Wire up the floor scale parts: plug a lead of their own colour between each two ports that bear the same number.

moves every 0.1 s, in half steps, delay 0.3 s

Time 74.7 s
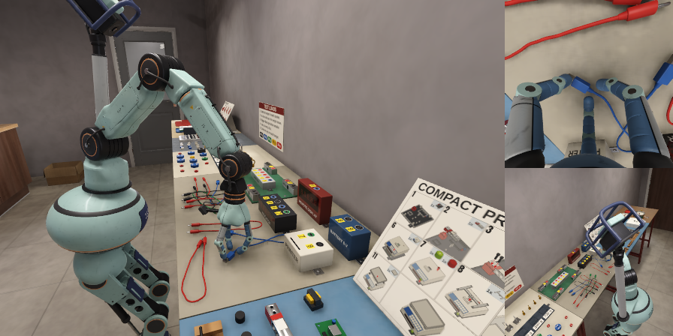C519 R487617410493599490558512581037t500463647i518511647m482510647e438494449

hold
R500500500500500500500
R500498500t500508500i508504500m492505500
R500494500t500510500
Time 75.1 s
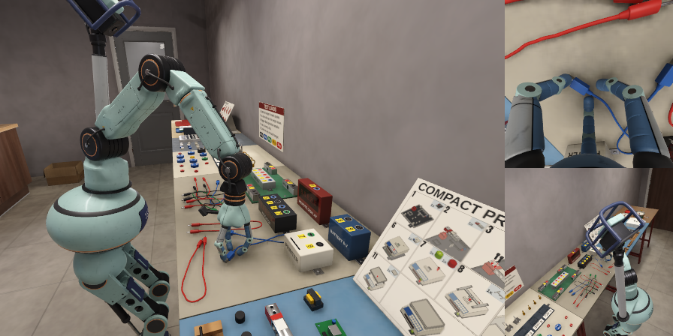C519 R487617410493599490557512581037t500462647i518511647m482510647e439494449

R500488500
R500474500t500502500
R500462500t500499500
R500462500
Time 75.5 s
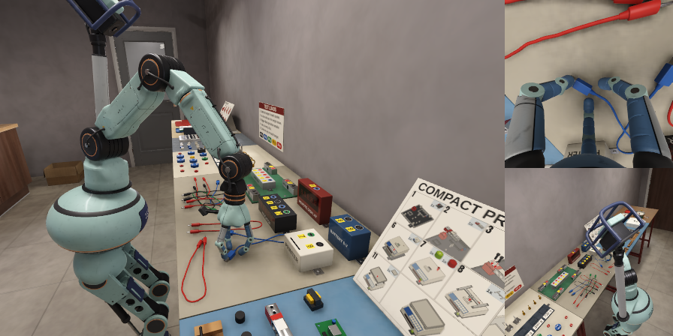C519 R487616410493599490558512581041t500470647i524514647m476514647e438493449

R500466500
R500480500
hold
hold
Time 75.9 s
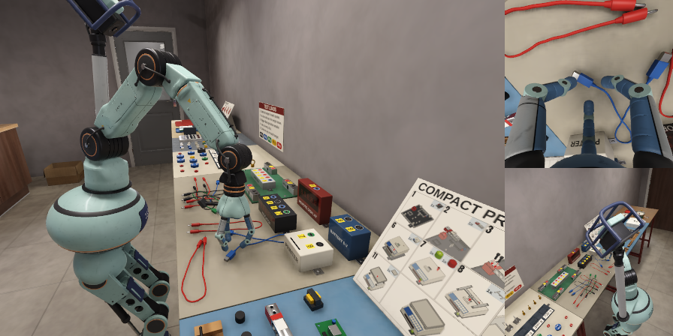C519 R487609410493599490558512581043t500471647i526515647m474515647e435489450

hold
hold
Rt500492500i492496500m508495500
hold
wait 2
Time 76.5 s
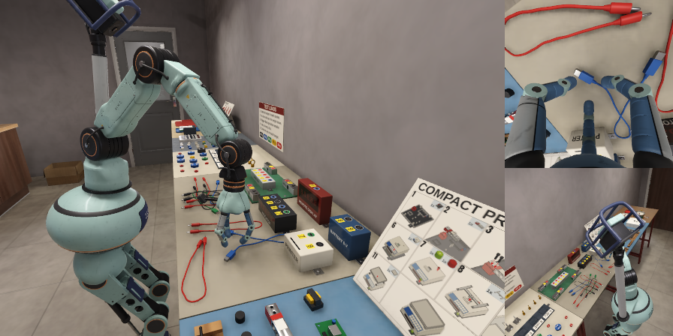C519 R487607410493599490558512581043t500470647i526515647m474515647e435489451

hold
hold
hold
hold
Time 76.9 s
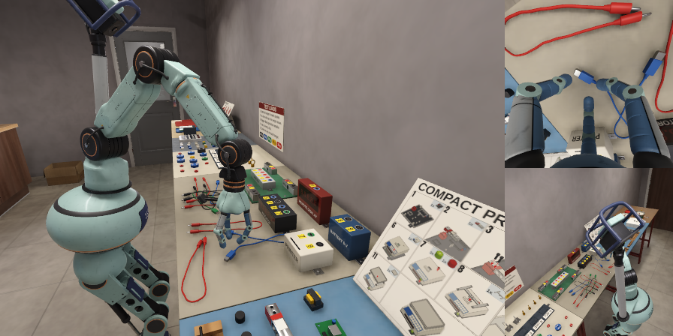C519 R487607410493599490558512581037t500463647i518511647m482510647e435489451

hold
R502514502500498500500
R504528502500496500500
R504532504500496500500
R502530504500496500500
R500526504
R500520502
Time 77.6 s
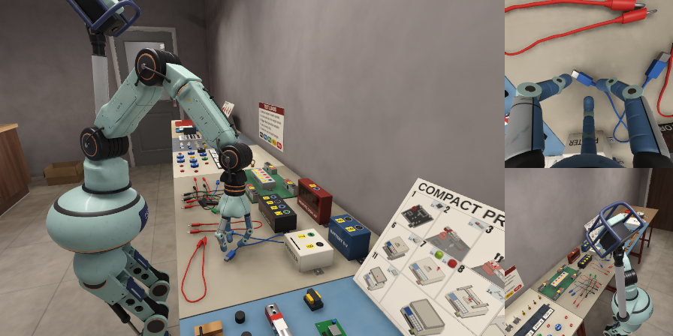C519 R488612411493599490556512582037t500463647i518511647m482510647e437491450

R500516500
R500512500
R500506500
hold
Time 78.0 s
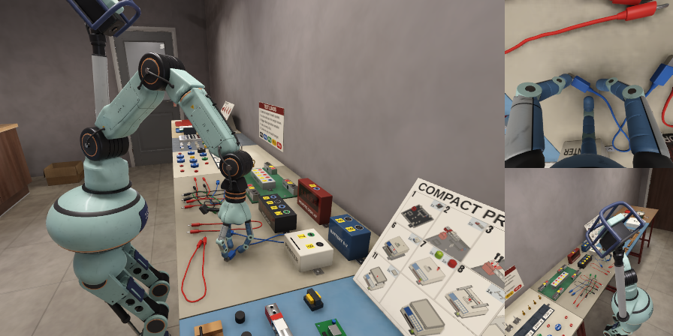C519 R488617411493599490555512583037t500463647i518511647m482510647e439494449

hold
Rt500500499i489494497m511494497
Ri488493496m513493496
Rt500501499m512493496
Rt500501500m512493495
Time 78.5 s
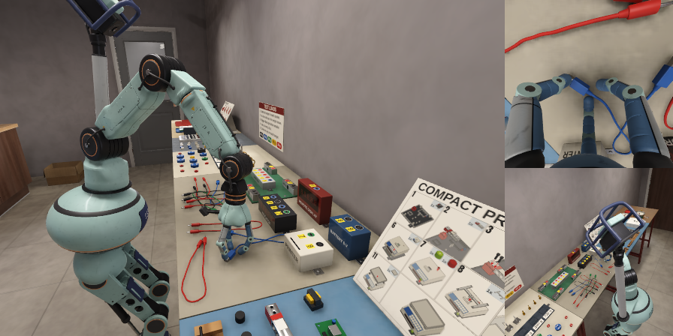C519 R488617411493599490555512583036t500462647i518510647m482510647e439494449

Rt500502500m513493493
Rt500503501m512494493
Rt500504501i494500498
Rt500505501m510496494
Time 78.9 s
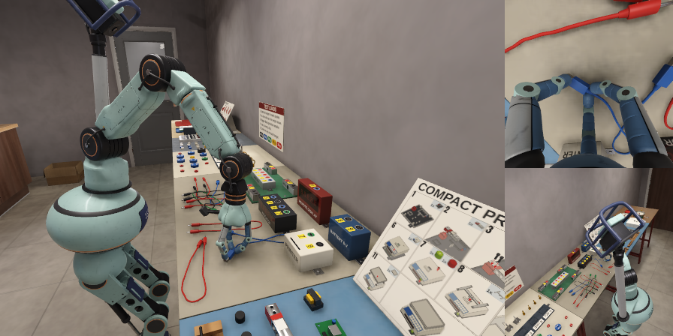C519 R488617411493599490555512583022t500462646i511504644m492504644e439494449

Rt500505500
Rt500506499
hold
hold
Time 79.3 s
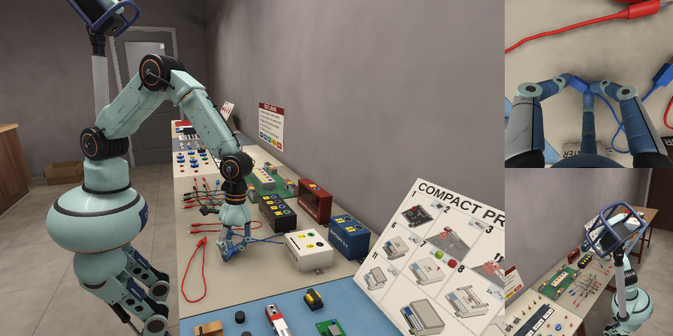C519 R488617411493599489555513583021t500463648i511504645m494504644e439494449

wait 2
R500500500
R500482500
R500460500t500499499
R500448500t500496499
R500450500m509498495
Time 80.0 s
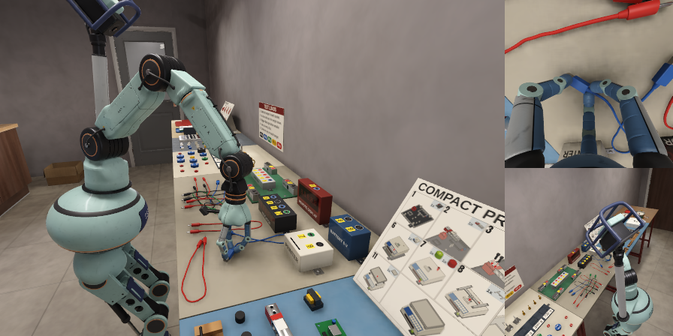C519 R488616411493599490555513583019t500466647i511504645m494503644e438493450

R500470498t500499500
hold
hold
hold
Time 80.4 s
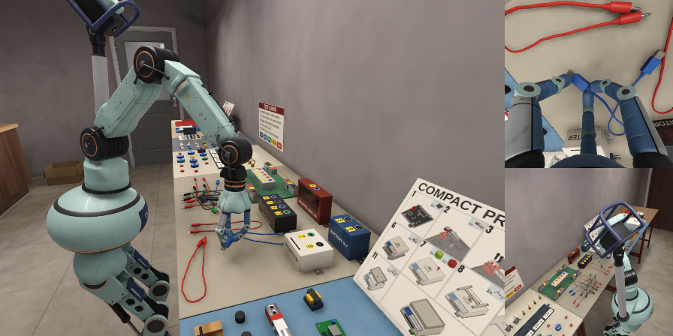C519 R488606411493599490555512583021t500462646i512504645m494502644e434488451

Rt500510500
Rt500514501
Rt500514500
Rt500514499
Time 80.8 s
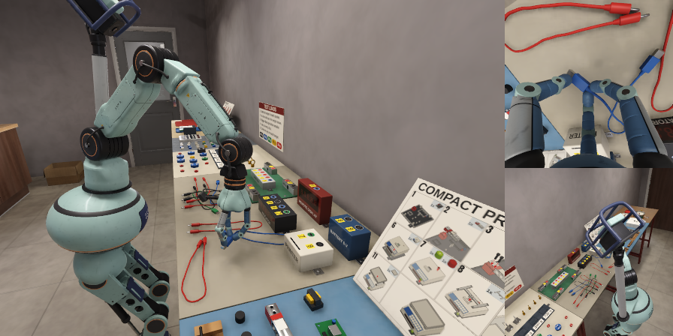C519 R488606411493599490555512583020t500465647i512504645m494502644e434488451

Rt500515499
Rt500515498
Rt500514496m509496494
hold
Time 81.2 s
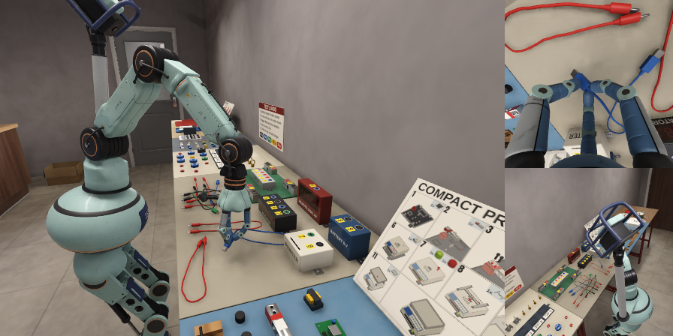C519 R488606411493599490555512583010t500481647i512505645m494504644e434488451

hold
hold
hold
R504480504498500498500
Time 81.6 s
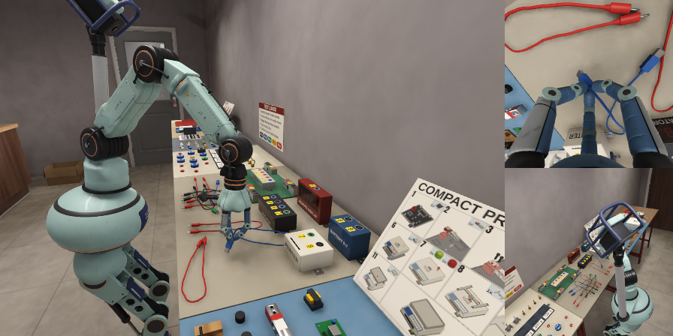C519 R488606411493599490555512583005t500489646i513506646m494504644e434488451

R507458509499500492500
R514442521503504484500
R522438532508508478500
R527448536512510475500
R529462536516512475500
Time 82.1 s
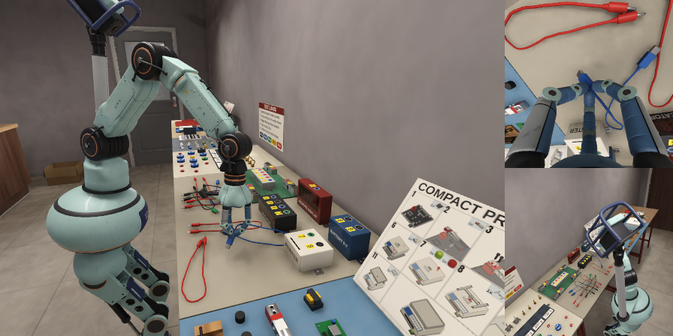C519 R489600413498599490556510582005t500490646i513507646m495504644e430483454

R530470534518514475500
R528474534518516475500
R527478536518516477500
R529482536518516477500
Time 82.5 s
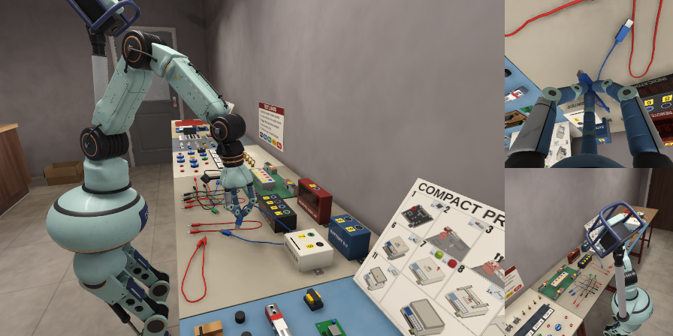C519 R496589421515599498563491577005t500490646i513507646m495504644e424477457

R531484538518518477500
R531486540518518477500
R531488540516518479500
R531490540515520481500
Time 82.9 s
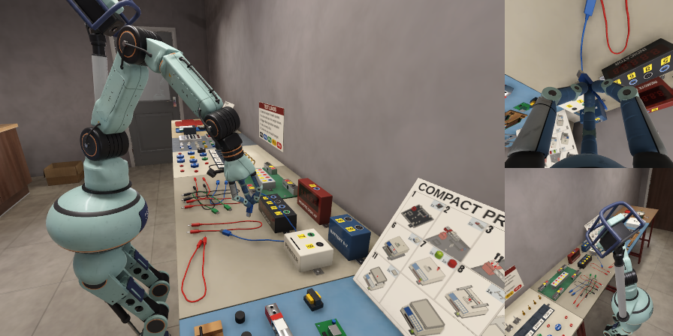C519 R504584431535593509569468565005t500490646i513507646m495504644e421474460

R533494543517522481500
R537496547517522481500
R540498551515522483500
R542504555515522485500
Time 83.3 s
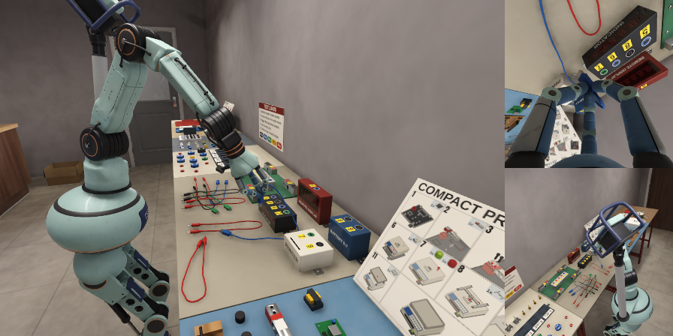C519 R510582439549586513571452551005t500490646i513507646m495504644e420473462

R546516558515520487500
R546526556515518491500
R533532541510510497500
R516530521504504500500
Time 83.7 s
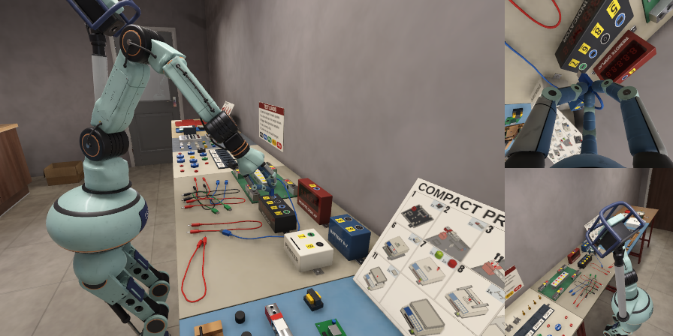C519 R520582450561578514572438532005t500490646i513507646m495504644e423475466

R508518507
hold
R500500500500498500500
hold
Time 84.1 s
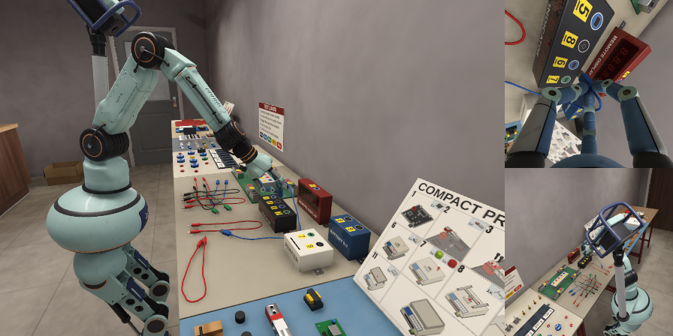C519 R526589458563576514573436523005t500490646i513507646m495504644e429479467

hold
R500514498500508504500
R500526498500514506500
R504522498500510504500
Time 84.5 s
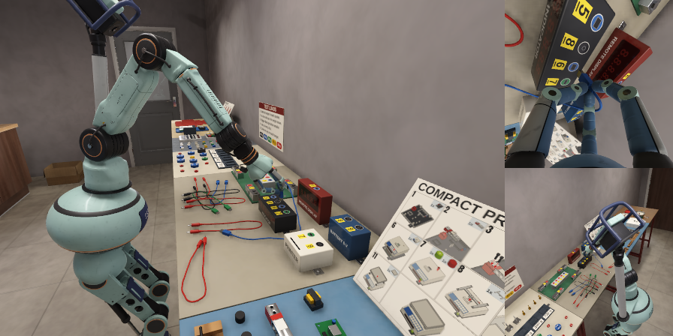C519 R526589458563576514573435524005t500490646i513507646m495504644e429479467

R506512498
R504508498
R504508498
R504508498
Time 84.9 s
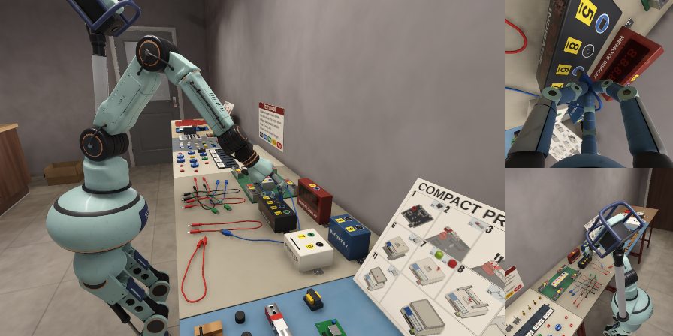C519 R527593457562578510576438519005t500490646i513507646m495504644e431481468

R504506498
R502504498
R500506500
R500506500
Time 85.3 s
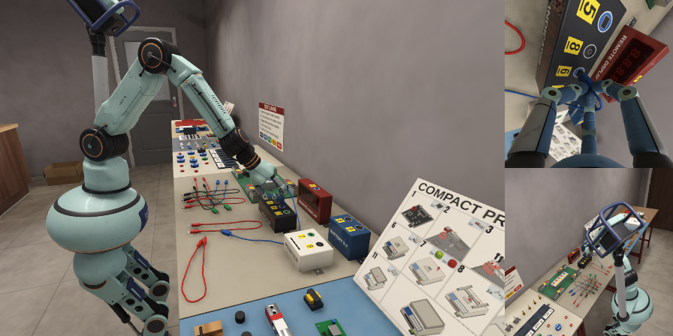C519 R528595457562578510576438519005t500490646i513507646m495504644e433482467

R500506500
hold
hold
R500506502t500486501
